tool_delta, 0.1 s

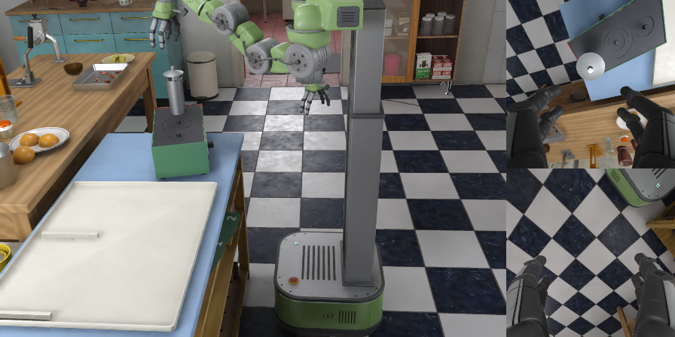R 249 1032 2420, 0 100 0, -77 0 -64, 126, tips 18 -74 147, 18 74 147, -18 74 147, -18 -74 147. L -359 548 1984, -15 99 7, -38 1 -93, 87, tips 19 52 147, 18 -51 147, -18 -51 147, -18 51 147. Base. Camera 1756, -3 49 87, 100 5 0

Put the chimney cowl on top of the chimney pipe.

R500500500i500500500m500500500r500500500 L497500483500500500503t500501500i500498500m500498500r500502500 B500500500
